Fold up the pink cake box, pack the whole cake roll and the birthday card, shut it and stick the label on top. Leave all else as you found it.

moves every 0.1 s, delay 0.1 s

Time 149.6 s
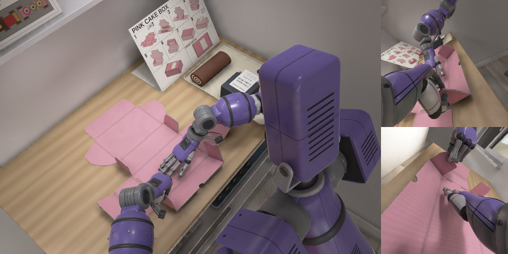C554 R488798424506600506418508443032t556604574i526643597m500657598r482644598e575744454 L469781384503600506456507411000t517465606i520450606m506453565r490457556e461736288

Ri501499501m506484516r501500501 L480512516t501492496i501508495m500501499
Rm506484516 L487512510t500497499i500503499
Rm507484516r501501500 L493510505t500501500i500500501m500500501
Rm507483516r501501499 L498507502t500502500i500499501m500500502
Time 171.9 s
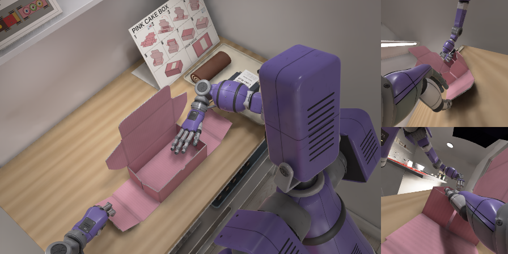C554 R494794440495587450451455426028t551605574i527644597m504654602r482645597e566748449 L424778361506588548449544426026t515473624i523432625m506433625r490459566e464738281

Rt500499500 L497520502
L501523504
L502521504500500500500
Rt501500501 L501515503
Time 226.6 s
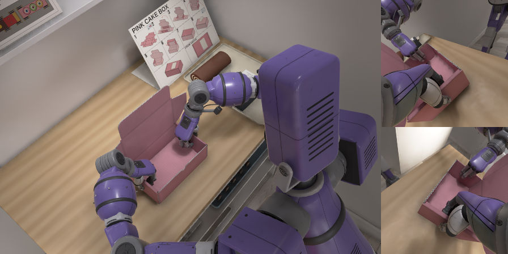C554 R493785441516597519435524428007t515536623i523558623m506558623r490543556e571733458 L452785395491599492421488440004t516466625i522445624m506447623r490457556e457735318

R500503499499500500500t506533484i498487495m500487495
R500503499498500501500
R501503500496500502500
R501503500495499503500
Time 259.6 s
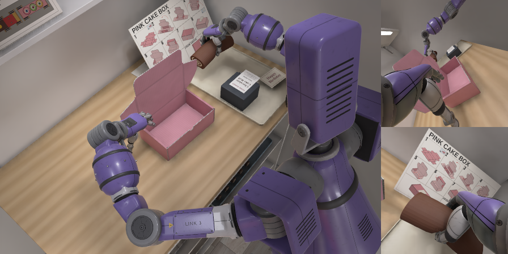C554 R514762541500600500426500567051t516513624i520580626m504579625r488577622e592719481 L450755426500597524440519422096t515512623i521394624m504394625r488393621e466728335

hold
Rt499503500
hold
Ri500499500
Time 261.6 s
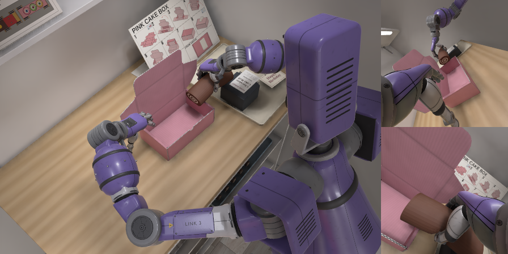C554 R508762489500600500428500569053t516511625i521580626m504578625r488576622e602725482 L450755426500597524440519422096t515512623i521394624m504394625r488393621e465728335

R460501463e454503489
R459502464t500506499e454502486
R460503465t499504500i500498500r500497499e455502483
R463507467e459504482
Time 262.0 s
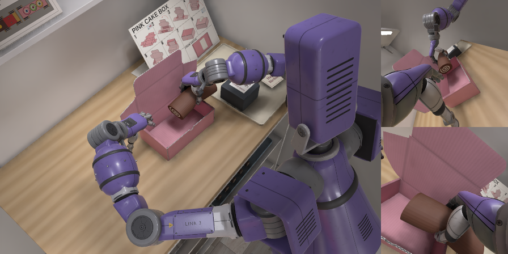C554 R490763474500600500428500569050t516514624i521579626m504578626r488576622e584726478 L450755426500597524440519422096t515512623i521394624m504394625r488393621e466728335

R469513473t499503500e467506482
R477523479i501499500r500497500e476510484
R485528487
R493533493t500504500
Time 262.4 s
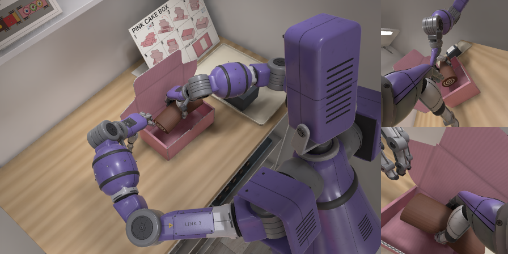C554 R478771464500600500428500569051t515512625i521580626m504577626r487576622e569728470 L450755426500597524440519422096t515512623i521394624m504394625r488393621e466728335

R498533498
R500532500
R500529500
R500521500t499504500
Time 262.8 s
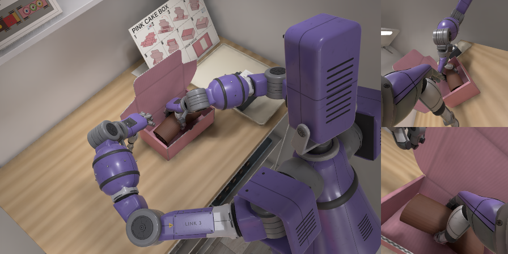C554 R477785463500600500427500569052t516511625i521580626m504577626r487575622e568736467 L450755426500597524440519422096t515512623i521394624m504394625r488393621e466728335

R501515500t499503500i500499500m500501500r500498500
R501508500t499498500i500505500m500507500r500506500
R500503500t499491500i500512500m500514500r500515500e499498500
R500501500t499488500i500515500m500516500r500519499
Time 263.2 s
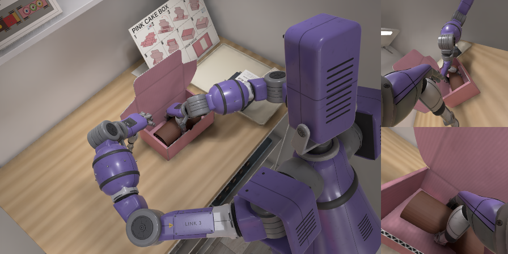C554 R477791463500600500428500569058t516509625i521583626m504582626r487579623e569739466 L450755426500597524440519422096t515512623i521394624m504394625r488393621e465728335

Rt500489499i500512499r500516499
Ri500505499r500508499
Rt500498500
hold
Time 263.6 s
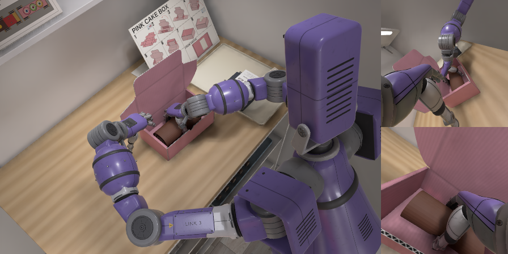C554 R477791463500600500428500569084t515497624i521596625m504595626r487597622e569739466 L450756426500597524440519422096t515512623i521394624m504394625r488393621e466728335

R500499500t500501500
hold
R500494500
R500484500
R500471500
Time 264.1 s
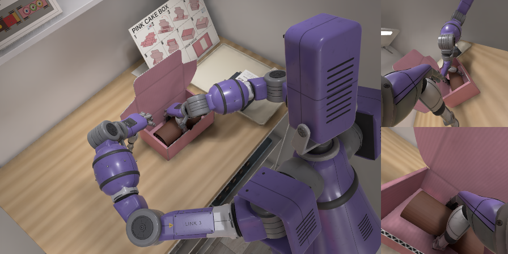C554 R477790463500600500428500569083t515498624i521596625m504595626r487597622e569738466 L450756426500597524440519422096t515512623i521394624m504394625r488393621e466728335

R500461500
R501457501e497478507
R506458504e501478509
R515463510e510482513
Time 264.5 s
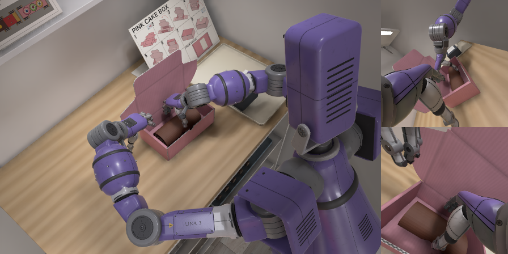C554 R477775463499600500428500569083t515498624i521596625m504595626r487597622e568732469 L450755426500597524440519422096t515512623i521394624m504394625r488393621e466728335

R527472518e523487517
R536479525e534491520
R541482528e540492519
R543486529t500497500i500503500m500503499r500502500e544493518
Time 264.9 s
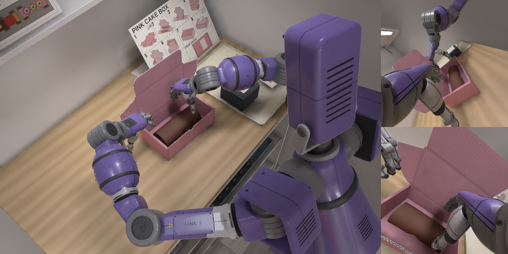C554 R487762469499600500428499569083t515498624i521596625m504595626r487597621e578726475 L450755426500597524440519422096t515512623i521394624m504394625r488393621e466728335

R543489529500501499500
R545494529
R545497528500501500500m500501500
R546501529500502500500
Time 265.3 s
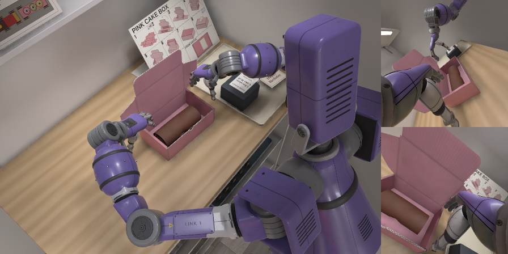C554 R506758481500600500428500569088t515495624i521599625m504598625r487599622e597724481 L450755426500597524440519422096t515512623i521394624m504394625r488393621e465728335

R545503528
R546503529499502499500e549490499
R546502529
R546502529500502500500
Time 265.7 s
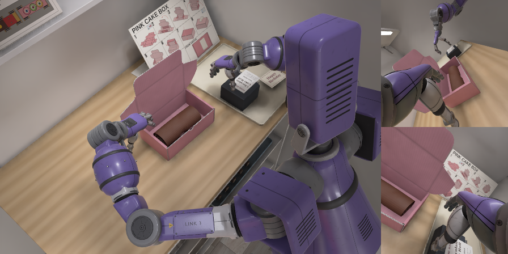C554 R526758493500600500430500571089t515495624i521599625m504599625r487599622e618722482 L450756426500597524440519422096t515512623i521394624m504394625r488393621e465729335

R545503528
R545502529500502500500
R545501529
R546503528500502499500
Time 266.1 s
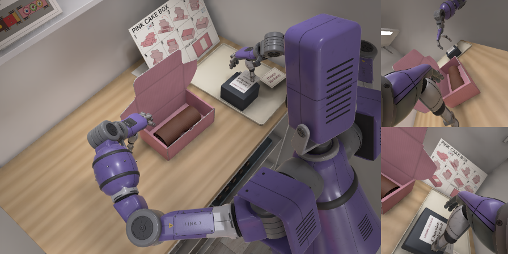C554 R545759505499600500431500573089t515495624i521599625m504598625r487599622e637718478 L450755426500597524440519422096t515512623i521394624m504394625r488393621e465729335

R546503528
R546502529500502500500
R545502529
R543502527500502500500
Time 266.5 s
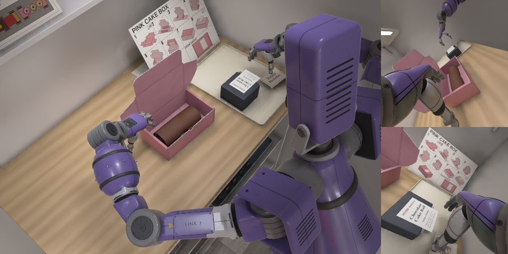C554 R564760517500600500433500574089t515495624i521599625m504598625r487599622e651713471 L450755426500597524440519422096t515512623i521394624m504394625r488393621e465729335

R534502521
R523501514
R511500507
hold
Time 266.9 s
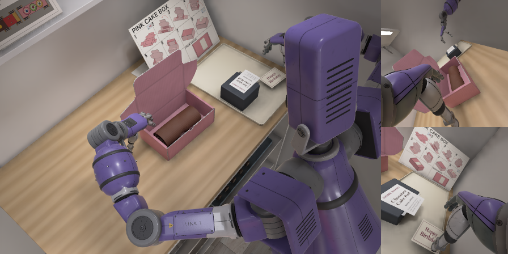C554 R579761526500600500434500575089t515495624i521599625m504598625r487599622e658709466 L450755426500597524440519422096t515512623i521394624m504394625r488393621e465729335

R500500500
hold
hold
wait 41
R500508500
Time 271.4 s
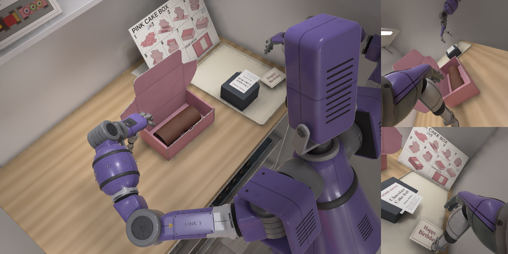C554 R580761526500600500434500575089t515495624i521599625m504598625r487599622e658709466 L450755426500597524440519422096t515512623i521394624m504394625r488393621e465729335

R501518501500499500500
R501529501500498500500
R501536501500498500500
R501538500
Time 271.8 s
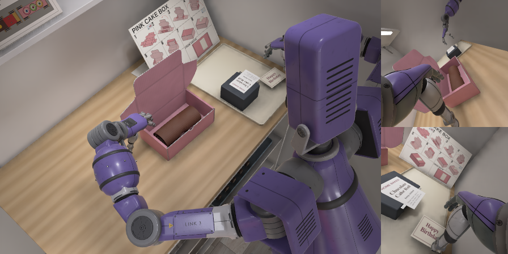C554 R580770527500600500433500574089t515495624i521599625m504598625r487599622e658710466 L450755426500597524440519422096t515512623i521394624m504394625r488393621e465728335

R501537500500499500500
R500533500
R500530500t500504500i500496500m500497500r500497500
R500522500t500509500i500490500m500491500r500491500
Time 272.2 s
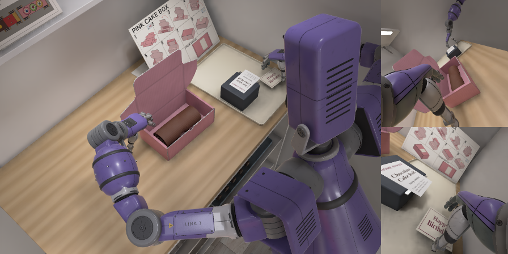C554 R580785527500600500432500573089t515495624i521599625m504598625r487599622e655713468 L450755426500597524440519422096t515512623i521394624m504394625r488393621e465729335

R500515500t500510500r500493500
R500508500t500506500i500497500m500498500r500493500
R500503500t500501500i500498500m500498500r500498500
Rt500501500r500495500
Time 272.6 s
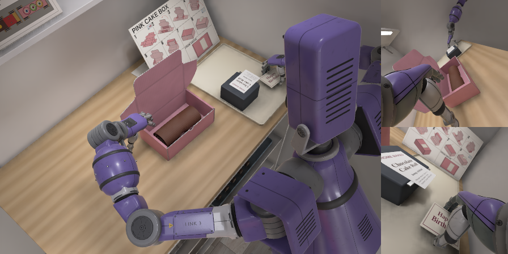C554 R580790527500600500432500573073t515504624i521591625m504591625r487590621e654715469 L450755426500597524440519422096t515512623i521394624m504394625r488393621e465729335

Rt500506500i500495500r500494500
Rt500509500i500495500m500498500
Rr500499500
Rt499510500i500495500m500498500
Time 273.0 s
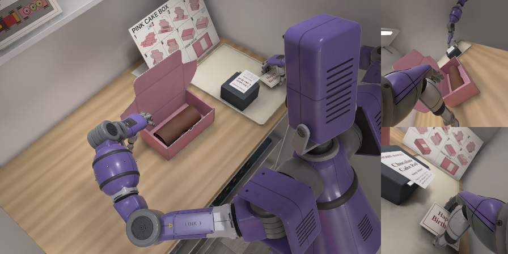C554 R580790527500600500432500573070t516504624i521589625m504589625r487588621e654715469 L450755426500597524440519422096t515512623i521394624m504394625r488393621e465729335

hold
Rt499509500
hold
Rt500508500
R500499500
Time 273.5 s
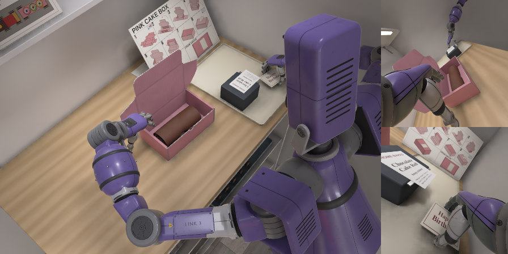C554 R580790527500600500432500573069t515505624i521588625m504589625r487589621e654715469 L450755426500597524440519422096t515512623i521394624m504394625r488393621e465729335

R500495500
R500491500
R500485500
R500478500
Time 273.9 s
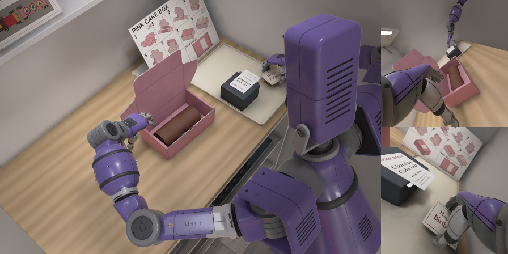C554 R581788527500600500432500573067t515506624i521587625m504588625r487589621e654715468 L450755426500597524440519422096t515512623i521394624m504394625r488393621e465729335

R500470500t500509500i500496500m500497500r501497500
R500464500
R500461500m500498500
R500461500t500507500i500497501r500499500
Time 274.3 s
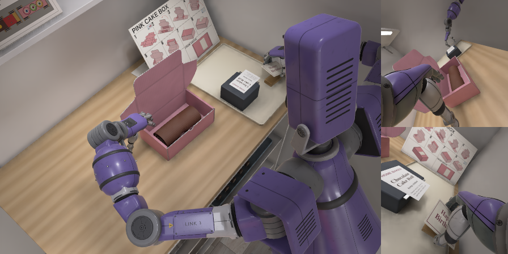C554 R581777527500600500432500573064t515507624i521586625m504586625r487590621e657711467 L450755426500597524440519422096t515512623i521394624m504394625r488393621e465728335

R500467500t500506500i500498501m500501500
R500477500t500505500
R500488500r500497500
Rt500508500i500495500m500499500
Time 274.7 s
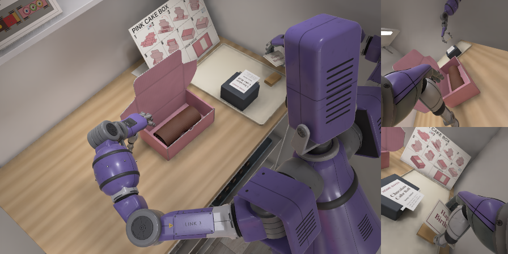C554 R581763527500600500432500573065t515506624i521587625m504587625r487590621e658709466 L450755426500597524440519422096t515512623i521394624m504394625r488393621e465729335

Rm500498500
Rt500509500
hold
Rt500508500
Ri500497500
Rt500507500m499500500
hold
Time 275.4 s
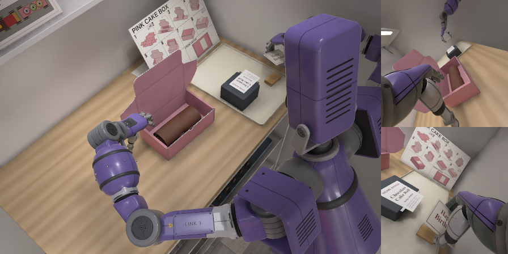C554 R581762527500600500432500573065t515506624i521586625m504586625r487590621e658709466 L450755426500597524440519422096t515512623i521394624m504394625r488393621e465729335

hold
Rt500506500
Rm501500500
Ri499498500
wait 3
Rt499507500i500497500
hold
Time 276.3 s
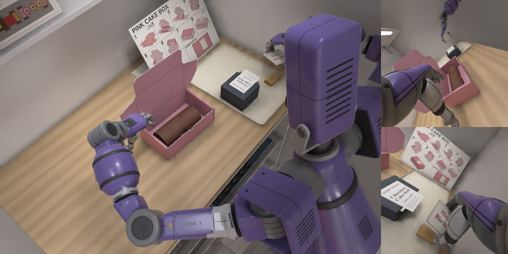C554 R580762527500600500432500573065t515506624i521586625m504586625r487590621e658709466 L450755426500597524440519422096t515512623i521394624m504394625r488393621e465729335

hold
hold
hold
Rt500506500
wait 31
R490500495
R479500489
R466500482501499499500
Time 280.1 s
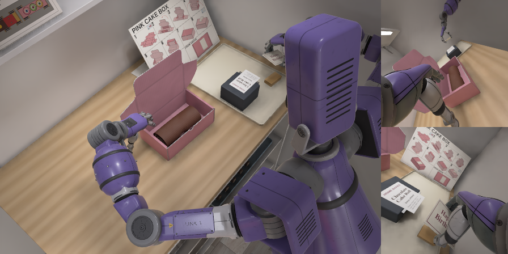C554 R578762525500600500432500573065t515506624i521586625m504586625r487590621e658709466 L450755426500597524440519422096t515512623i521394624m504394625r488393621e465728335

R457500477e478510515
R452500475502499499500e472512517
R451500474502498499500e467511518
R452502473501498498500e464514517
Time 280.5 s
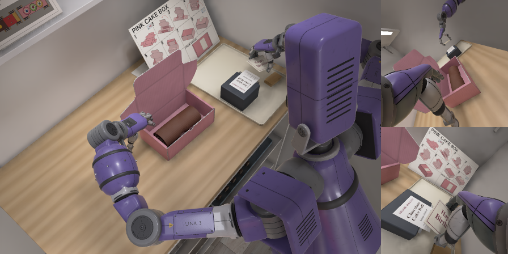C554 R560762516502600502431500572065t515506624i521586625m504586625r487590621e649713472 L450755426500597524440519422096t515512623i521394624m504394625r488393621e466728335

R451499474501499499500
R452501474501499499500
R452501474501499499500
R452500474502498499500
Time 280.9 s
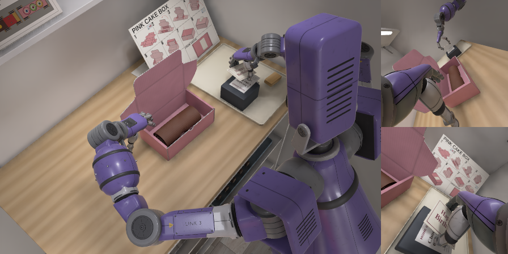C554 R540762505503600503430500571065t515506624i521586625m504586625r487590621e633719479 L450755426500597524440519422096t515512623i521394624m504394625r488393621e466728335

R452500475502498499500e451508507
R452500474e449505504
R453500474501499498500
R453501472502499498500
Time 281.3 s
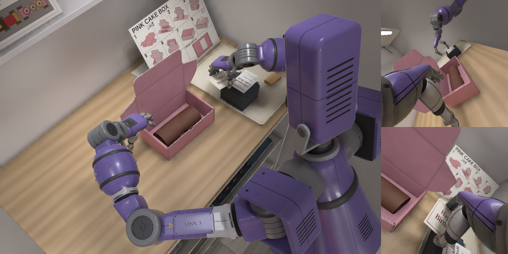C554 R519762495505600505428500570065t515506624i521586625m504586625r487590621e613723482 L450755426500597524440519422096t515512623i521394624m504394625r488393621e466728335

R455502470503499498500
R457502467504500497500
R458502465504500496500e446499486
R458503464504500496500e447496482
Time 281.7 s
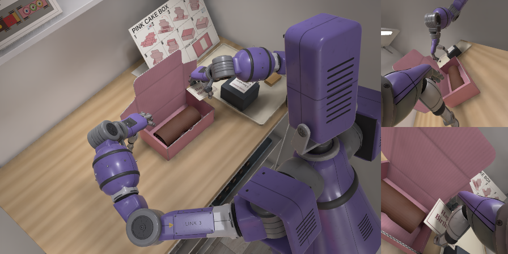C554 R500763482510599510428500569065t515506624i521586625m504586625r487590621e590726479 L450755426500597524440519422096t515512623i521394624m504394625r488393621e466728335

R460504465505500497500
R462507467504499497500
R466513470503499497500
R473521478502500499500
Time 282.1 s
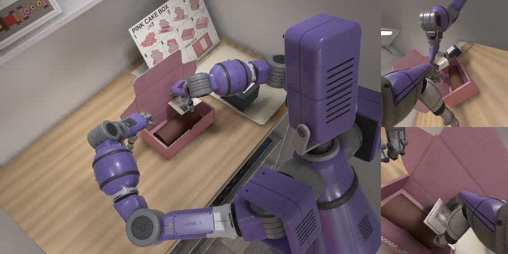C554 R484766468515598515428501569065t515506624i521586625m504586625r487590621e568725471 L450755426500597524440519422096t515512623i521394624m504394625r488393621e466728335

R483528485
R492529493
R497527497t499504500i501498500r500498500e498510495
R499522499t500501500i500499500r500499500
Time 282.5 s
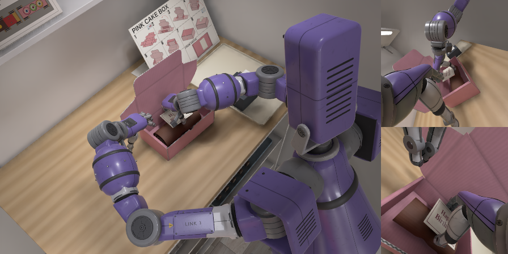C554 R477776463516597516428500569065t515506624i521586625m504586625r487590621e560730463 L450755426500597524440519422096t515512623i521394624m504394625r488393621e466728335

R500514500t500499500i500501500m500501500r500501500
R500508500t500499500i499502500m500502500r500502500
R500504500t500498500i500502500m500503500r500503500
Rt500498500i500503500m500503500r500503500
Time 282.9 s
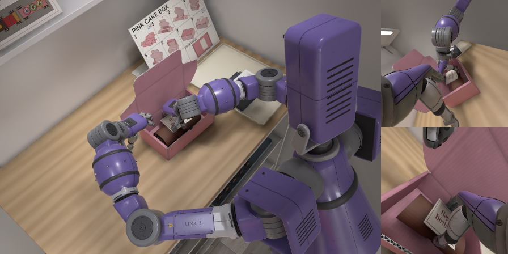C554 R477782463515597516428500569068t515505624i521588625m504587625r487591621e560732462 L450755426500597524440519422096t515512623i521394624m504394625r488393621e466728335

Rt500495500i500506500m500506500r500505500
Rt500493500i500509500m500508500r500507500
R500499500r500504500
R500494500i500503500 L500498500500499499500
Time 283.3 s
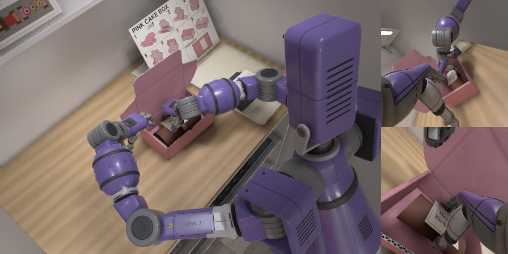C554 R477782463515597516428500569082t515499624i521596625m504595625r487598621e560732462 L450755426500597524440519422096t515512623i521394624m504394625r488393621e466728335

R500487500r501499500 L500496501501497499500t500493502i500507502m500503500r500504500
R501474500 L501488503502493499500t500487502i500513502m500508500r500509500
R503464501499500500500 L502482504502488499500t500484501i500515501m500512500r500513500
R512463508498500502500 L502476506503484499500i500511500m500512500r500513500
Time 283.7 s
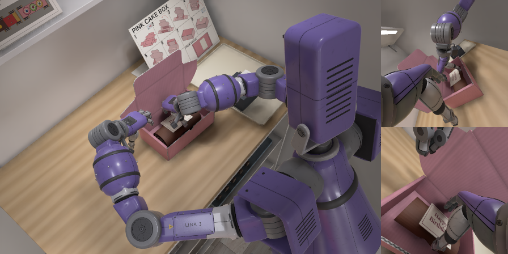C554 R477774463515597516428500569085t515497624i521597625m504597625r488598621e560730463 L450752427500597525446521419087t515503625i521404626m504399625r488400621e465728334

R523470515496500504500e526488523 L502474507503483499500t500491499i500509499m500512500r500513500
R534476524493500506500e541493530 L502473507503483499500t500490500i500510500m500512500r500513500
R541480529492500507500e552497530 L502472508503483498500t500486500i500511500m500512500r500512500
R544484531491501508500e558501527 L502473507503482498500t500488500i500512500m500512500r500512500
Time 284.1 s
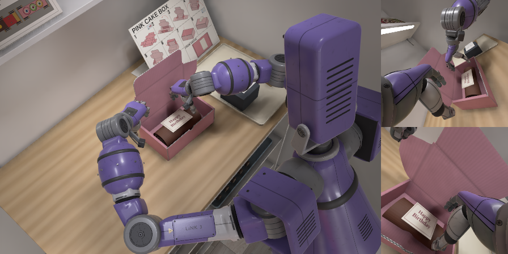C554 R488762470508599509428500569085t515497624i521597625m504597625r488598621e570725471 L451741430495596528468525409059t515490624i521417626m504415626r488416621e465725330

R542483531490501509500t500505500i500496500m500497500r500497500e559499521 L502471507504482499500t500501500i500501500m500501500r500505500
R535483533488503512500t500510500i500490500m500492500r500491500e557501516 L503474507504482499500t500496499i500504499m500502499r500505500
R528480536487506515500t500514500i500487500m500488500r500487500e554500510 L502473507504482498500t500501500i500503500m500503500r500502500
R523482536486507517500t500513500i500487500m500488500r500487500 L502475508503483498500t500496500r500503500
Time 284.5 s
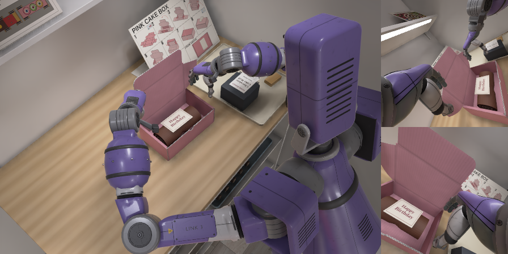C554 R503755482492600495430498571073t515503624i521590625m504592625r488592621e594725481 L451730433489594531493530405045t515483624i521424625m504421625r488425621e464720328

R520481537485508519500t500513500i500487500m500488500r500488500 L502473509503483498500t500497500m500505500
R520483537485508519500t500511500i500489500m500488500r500488500 L504478512503483498500t500496500i500502500m500501500
R518482536485509519500t500501500i500499500m500499500r500494500 L505480517503483499500t501489498i500506499m500503499
R509484534485509519500t500505500i500497500m500499500r500495500 L508485525503483499500t500499500i500501500m500501500
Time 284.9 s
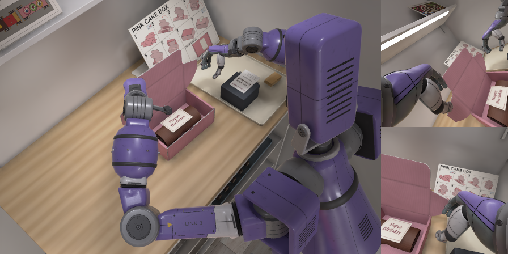C554 R511746497464590477439496579043t515518624i521575625m504576625r488576621e614726481 L452719438484593532518534408037t515479624i521428626m504426625r488427621e463716332

R497489530486508519500t500501500i500497500m500496500 L510490531503484499500i500498500
R484494525487507518500t500503500m500495500 L510493533503484499500e502493538
R477497520488507516500t500499500i501500500m499500500 L510493534503484499500m500501500e504491540
R481499513492505511500t500505500i500498500m500500499e487506500 L511493534503485499500
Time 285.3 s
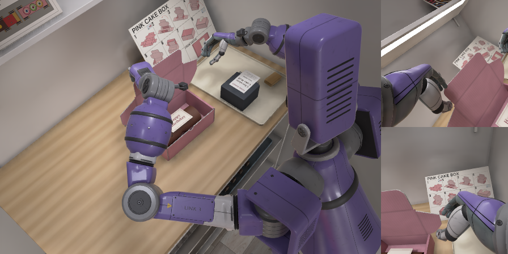C554 R508741508439572465449499586038t515520624i521572625m504574625r488573621e619729480 L456715450478592531540538416036t515478624i521428625m504427625r488427621e464713346

R489499507496503506500t500501500i500500501m500498500 L511493534503485499500
R496499503t500502500i500499500m500498500 L511493534503484499500
Rt500499500m500498500 L511494533503485499500
R500501500500500500500 L509494527503487499500
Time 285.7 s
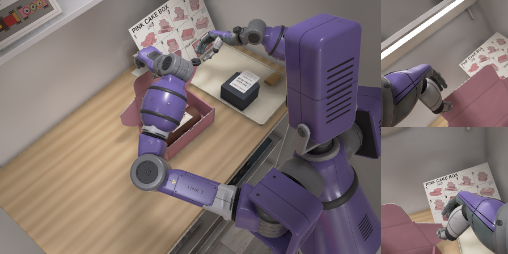C554 R503741511433564464453500588036t515521624i521572626m504573625r488573621e615731480 L460712464473592529558540429036t515479624i521427625m504428625r488427621e468709364

L506496519502491500500
L503498510501495500500
hold
hold
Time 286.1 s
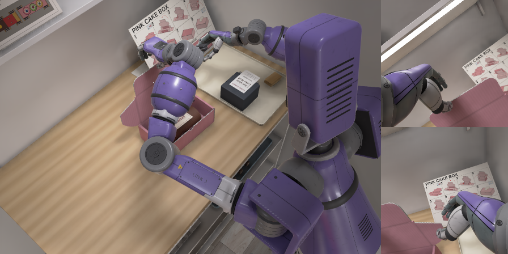C554 R503741511432564464453500588036t515521624i521572625m504572625r488573621e615731480 L463710472471591528566541437036t515479624i521427625m504428625r488427621e473707375

hold
L501506503
L503512506t500498500i500503500m500503500r500502500
R500500500 L504520508t500495500i500505500m500505500r500505500
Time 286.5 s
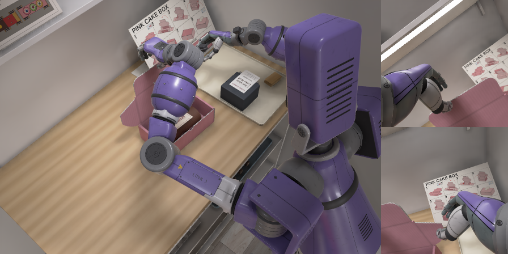C554 R503741511433564464453500588036t515521624i521572625m504572625r488573621e615731480 L463712472471591528566541437036t515479624i521427625m504428625r488427621e474707376

L503524507i500505500
L502526504t500496500i500505500m500505500r500504500
L500525502t500497500i500505500m500505500r500504500e499511497
L499516501t500497500i500505500m500505500r500504500
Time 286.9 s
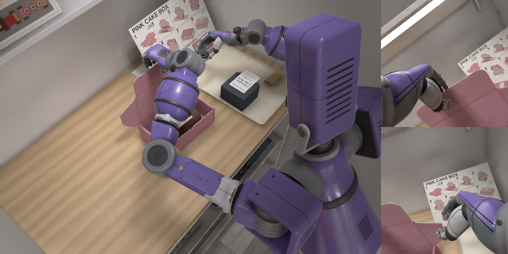C554 R503741511433564464453500588036t515521624i521572625m504572625r488573621e615731480 L464722474471591528566541437025t515474624i521434625m504434625r488433621e474713377

L499508500t500496500i500505500m500505500r500504500
L500502500t500496500i500505500m500505500r500504500
Lt500496500i500505500m500505500r500504500
Lt500496500i500505500m500505500r500504500
